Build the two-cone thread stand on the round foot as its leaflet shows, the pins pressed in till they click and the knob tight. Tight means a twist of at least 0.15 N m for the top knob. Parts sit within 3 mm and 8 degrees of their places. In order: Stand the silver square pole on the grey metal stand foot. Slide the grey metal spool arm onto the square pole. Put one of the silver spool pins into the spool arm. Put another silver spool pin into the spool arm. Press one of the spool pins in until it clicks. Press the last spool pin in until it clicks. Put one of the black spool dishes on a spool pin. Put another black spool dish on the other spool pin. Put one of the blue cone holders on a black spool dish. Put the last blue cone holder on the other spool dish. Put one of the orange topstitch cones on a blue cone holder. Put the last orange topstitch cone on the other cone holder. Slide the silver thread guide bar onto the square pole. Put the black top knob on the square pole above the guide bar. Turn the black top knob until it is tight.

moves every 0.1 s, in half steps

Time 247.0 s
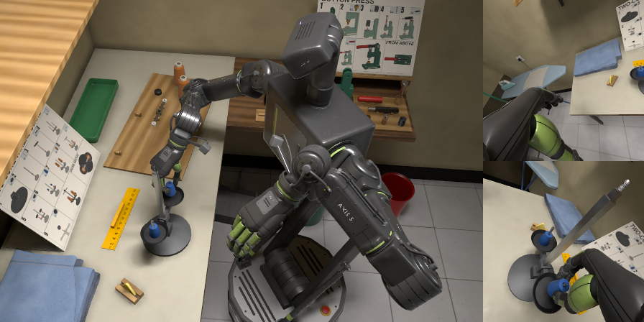C549 R455786470504600496425501434019t515530625i524562625m506565625r490543556l478542551e471768558 L517718385500600501589499546096t515512623i521394624m504394625r487393622l472396602e590705352

R501538503500500500500
R502526501t500507498i500497499m500496498
R502514501t500502500i500499500m500498500
Rt500499500i500501500m500501500
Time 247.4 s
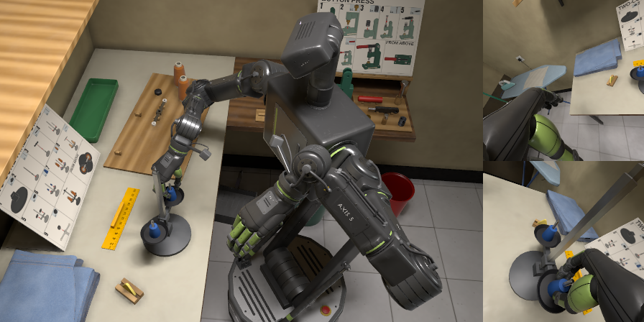C549 R455791470504600497425501434020t515529625i524562626m506566626r490543556l478542551e474770560 L517718385500600501589499546096t515512623i521394624m504394625r487393622l472396602e590705352

R501498503t500497500i500503500m500503500
Rt500495500i500505500m500505500
Rt500492500i500511500m500509500r500500503l500499501
Rt500494500i500508500m500504500r500499504l501498505
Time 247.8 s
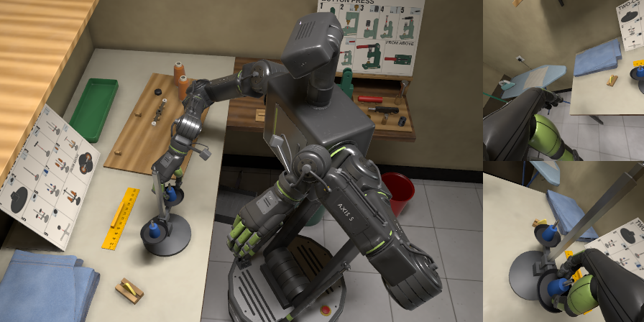C549 R455791470504600497425501434035t515522625i524571626m506573626r490543558l478541552e474770560 L517718385500600501589499546096t515512623i521394624m504394625r487393622l472396602e590705352

Ri500504500r500498507l500499504
Rt500500499l500499502
Rr500500503l500500502
Rr500500502
Rr500500502
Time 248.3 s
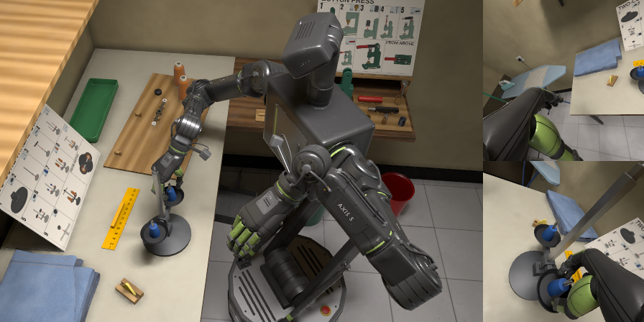C549 R455791470504600497425501434036t515522624i524573626m506573626r490541565l478540557e474770560 L517718385500600501589499546096t515512623i521394624m504394625r487393622l472396602e590705352

Rl500500502
Rr500499501
hold
R502494501l501500501
R502474501
R501448503l501499501
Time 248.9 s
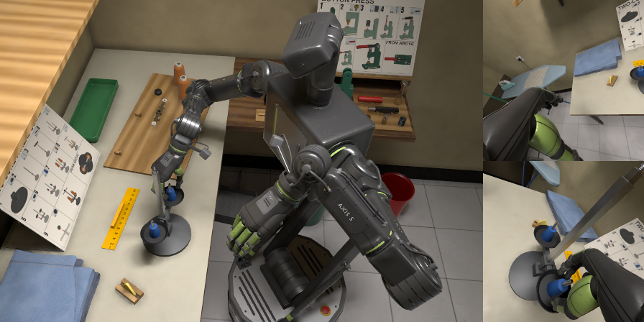C549 R455789470504600497425501434036t515522624i524573626m506573626r490540566l479540559e473769559 L517718385500600501589499546096t515512623i521394624m504394625r487393622l472396602e590705352

R500422504
R499404506
R492396518
R480398535501502498500t500494501i500506500m500506500
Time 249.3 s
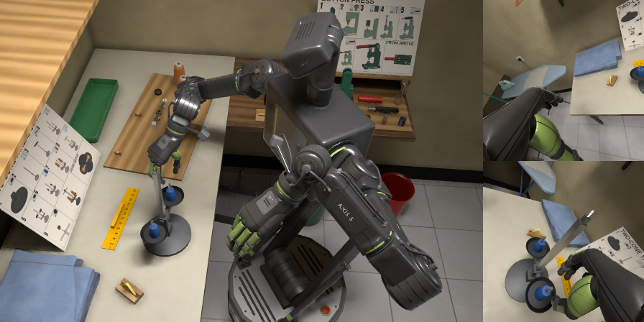C549 R454770472504600497425501434036t515522624i524573626m506573626r490540566l479539560e466762555 L517718385500600501589499546096t515512623i521394624m504394625r487393622l472396602e590705352

R466414555501504498500t500489501i500511500m500511500e482440529
R457432571500504500500t500490500e501432566
R449450582500504500500e520440582
R445466592500506500500
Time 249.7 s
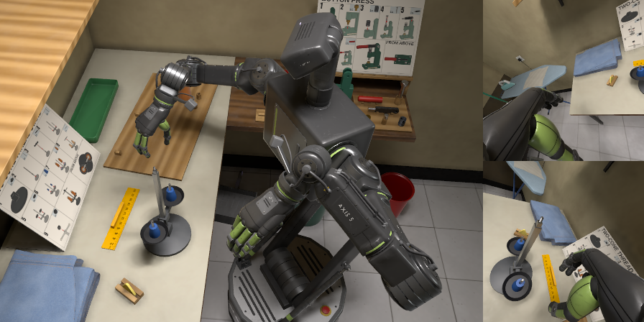C549 R445754486504600497423501436057t515511624i524583626m506583626r490540566l479539560e465748566 L517718385500600501589499546096t515512623i521394624m504394625r487393622l472396602e590705352

R446478594500506500500
R449484598502508501500
R457490599502508501500e558464570
R467496601502510501500e570456573
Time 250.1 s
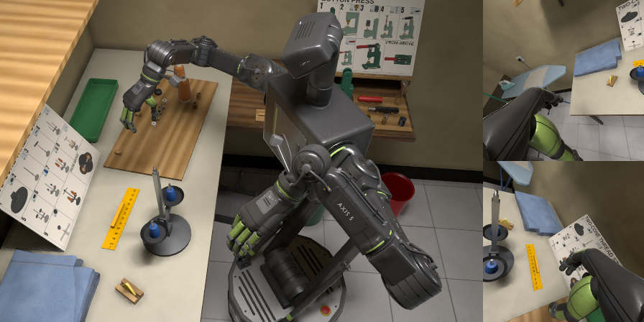C549 R433751507504600497420501440058t515511624i524583626m506584626r490540566l479539560e477740583 L517718385500600501589499546096t515512623i521394624m504394625r487393622l472396602e590705352

R481502586502510501500e563462559
R493504565e541498530
R498508554500506500500e527548508
R497510560500510500500e520568494
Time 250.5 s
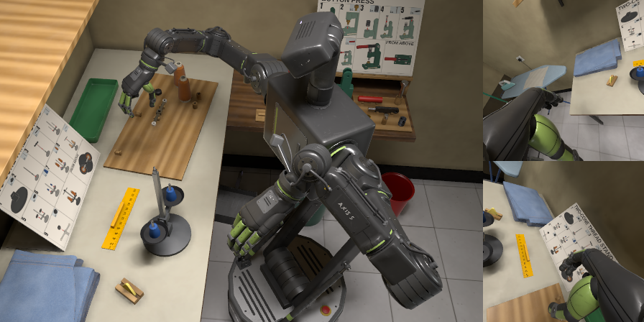C549 R430752522504600497417501444058t515510624i524583626m506584626r490540566l479539560e486740591 L517718385500600501589500546096t515512623i521394624m504394625r487393622l472396602e590705352

R503520580502512501500e534580493
R513528598502514501500e547584493
R525536606503516499500
R532538604504516500500
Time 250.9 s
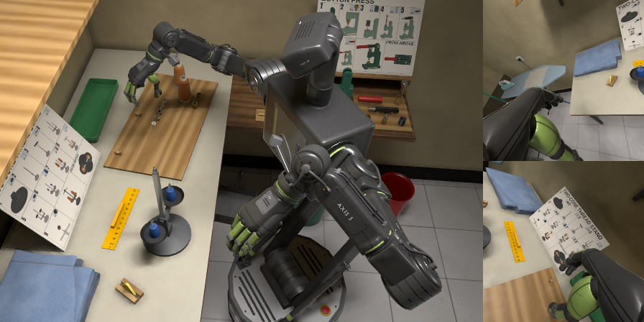C549 R431758541503600496412501453058t515510624i524583626m506584626r490540566l479539560e496758590 L517718385500600501589499546096t515512623i521394624m504394625r487393622l472396602e590705352

R531540602504516500500
R530540599503516499500e563546496
R530540599503516499500e563536496
R530540599503516499500e563526498
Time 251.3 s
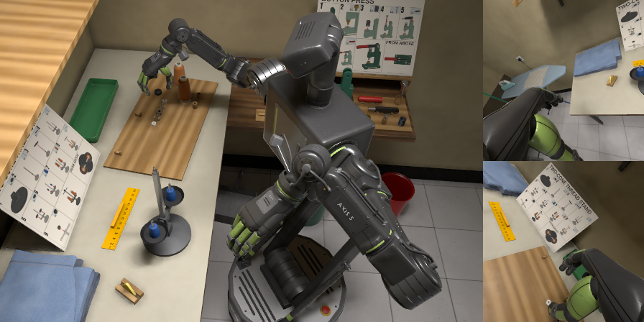C549 R436766564502600497407501464058t515510624i524583626m506584626r490540566l479539560e510770588 L517718385500600501589499546096t515512623i521394624m504394625r487393622l472396602e590705352

R530540599504516500500e565514503
R530540599504516500500e558512502
R529538596502516501500e546514496
R529538596502516501500
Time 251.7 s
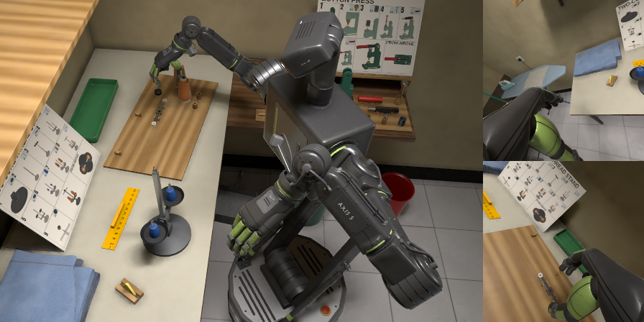C549 R441774583501600498404501474058t515510624i524583626m506584626r490540566l479539560e522773588 L517718386500600501589499546096t515512623i521394624m504394625r487393622l472396602e590705352

R529538596503516499500
R528538594503514499500
R525536590502514501500
R523532581502514501500
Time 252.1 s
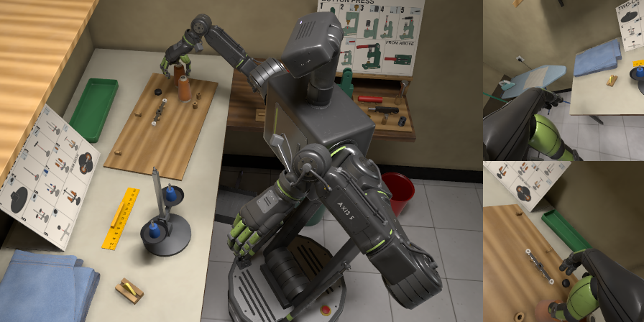C549 R447783604501600499401501485058t515510624i524583626m506584626r490540566l479539560e528775587 L517718386500600501589499546096t515512623i521394624m504394625r487393622l472396602e590705352

R520524562503510499500
R514516542503506499500
R506506520502504501500
hold
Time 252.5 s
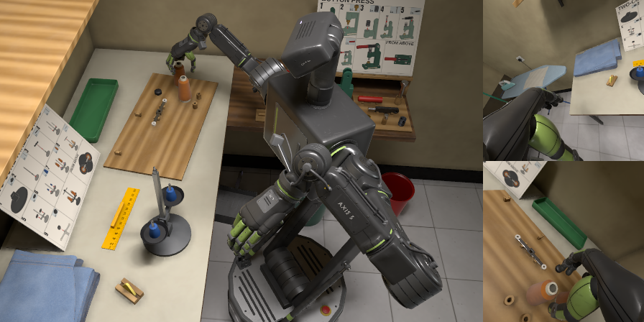C549 R450788617501600499400500492058t515510624i524583626m506584626r490540566l479539560e530774587 L517718386500600500589500546096t515512623i521394624m504394625r487393622l472396602e590705352

hold
hold
hold
R499498497
R498498495
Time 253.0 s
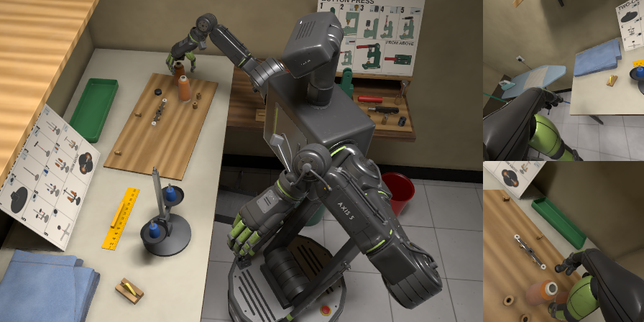C549 R450788617500600500400500492058t515510624i524583626m506584626r490540566l479539560e530774587 L517718386500600500589500546096t515512623i521394624m504394625r487393622l472396602e590705352

hold
hold
R501500498
R501516498
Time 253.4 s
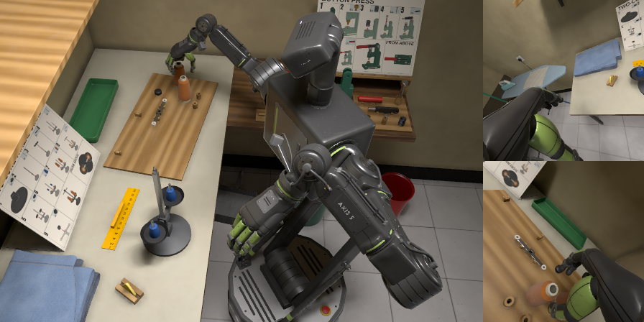C549 R449788617500600500400500492058t515510624i524583626m506584626r490540566l479539560e530775587 L517718386500600500589500546096t515512623i521394624m504394625r487393622l472396602e590705352

R503534499
R503544499502498501500
R501546498
R501542498
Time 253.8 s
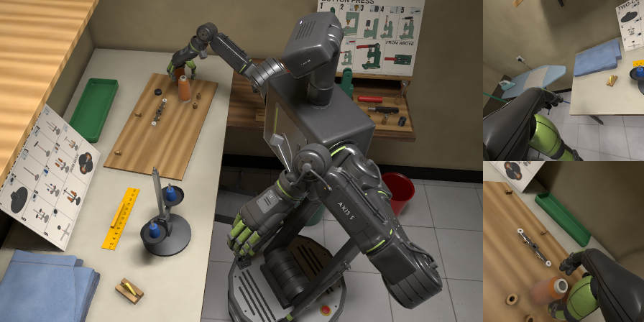C549 R450798617500600500400500491058t515510624i524583626m506584626r490540566l479539560e531778584 L517718386500600500589500546096t515512623i521394624m504394625r487393622l472396602e590705352

R501532498
R501516498
hold
R501498498
Rt500507500i500495500m500495500
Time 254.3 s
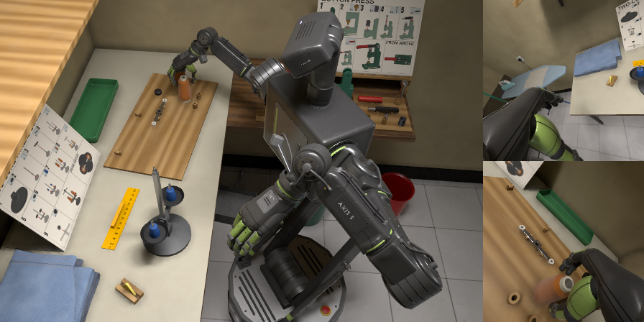C549 R450802617500600500400500491058t515510624i524583626m506584626r490540566l479539560e532779583 L517718386500600500589500546096t515512623i521394624m504394625r487393622l472396602e590705352

hold
Ri500495500m500495500
Rt500504500i500495500m500494500
Rt500503500i500494500m500494500
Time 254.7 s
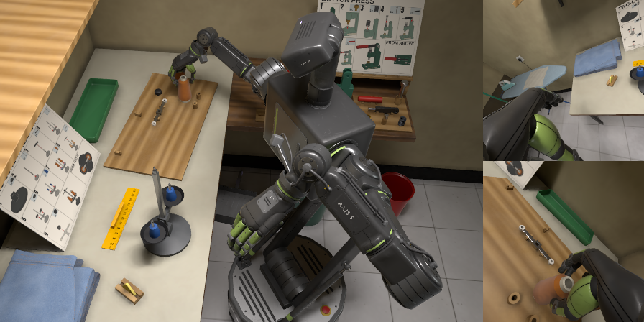C549 R450802617500600500400500491044t515517624i524577626m506577626r490540566l479539560e532779583 L517718386500600500589500546096t515512623i521394624m504394625r487393622l472396602e590705352

Rt500503500i500494500m500494500
Rt500504500i500494500m500494500
Rt500499500i500494500m500499500
Rt500501500i500498500m500498499
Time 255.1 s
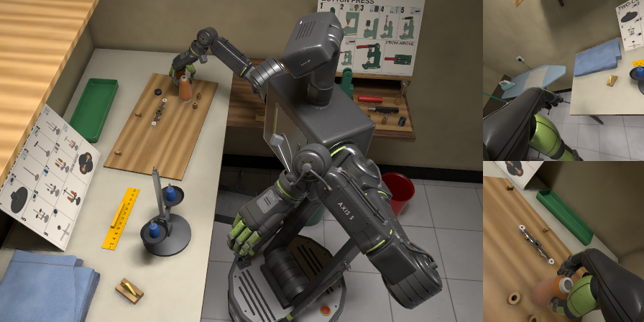C549 R450802617500600500400500491038t515519625i524571626m506572626r490540566l479539560e532779583 L517718386500600500589499546096t515512623i521394624m504394625r487393622l472396602e590705352

Rt500507499i499497499m500496498l500500499
Rt501514498i499496499m500494498r500500497l500500497
Rt501514497i499495498l501500497
Rt501514497i499494498m500493498r500500497
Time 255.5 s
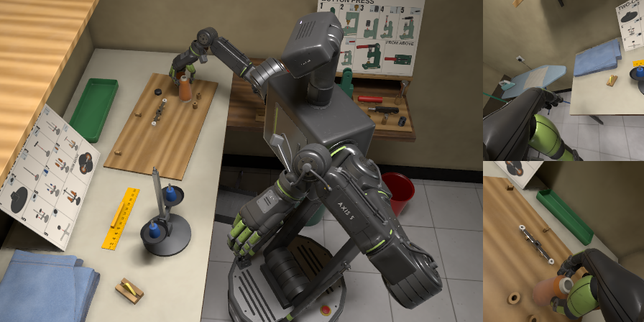C549 R450802617500600500400500491036t515520624i524570626m506572625r490540563l479539557e532779583 L517718386500600500589500546096t515512623i521394624m504394625r487393622l472396602e590705352

Ri499493498r500500497l501501497
R501498498m500492498
Rt501514498r500500497l500500498
Rr500500497l500500498
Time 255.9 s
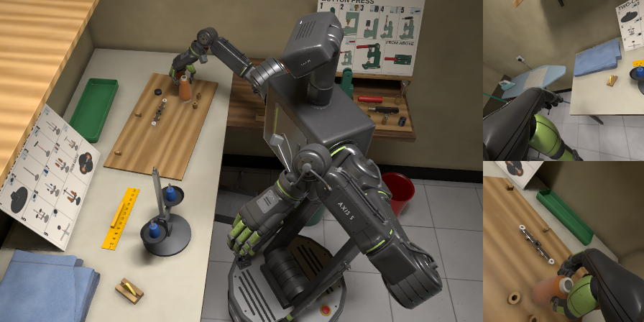C549 R450802617500600500400500491036t515520624i524570625m506571625r490540560l479540554e532779583 L517718386500600500589500546096t515512623i521394624m504394625r487393622l472396602e590705352

R501494498t501515497l500500498
R499474497i499493499r500501498l500501498
R497448492500498500500
R492430470500490500500
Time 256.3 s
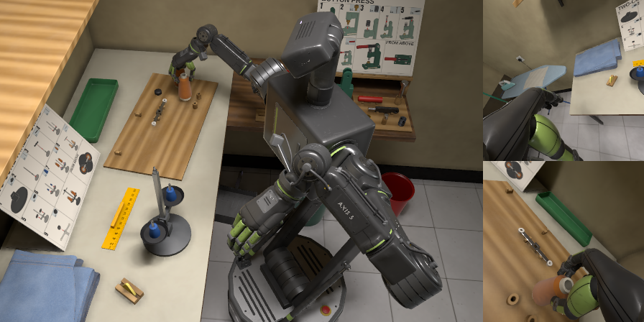C549 R450798616500600500400500491035t515520624i524570625m506572625r491540558l479540552e532778584 L517718386500600500589499546096t515512623i521394624m504394625r487393622l472396602e590705352

R484426442500482500500i499492498r499501499l500501499
R476444417500474500500
R470464401500468500500
R468474396498464499500r500502499
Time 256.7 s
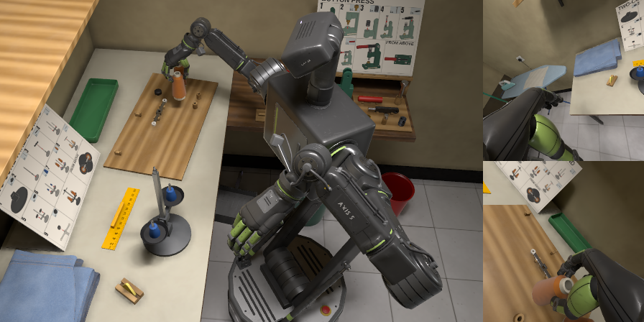C549 R445785600500600501404500473035t515520624i524570625m506571625r490541557l478541551e528775586 L517718386500600500589500546096t515512623i521394624m504394625r487393622l472396602e590705352

R469474394498464499500
R471474395499466502500
R469474394499466502500
R469474394498464499500
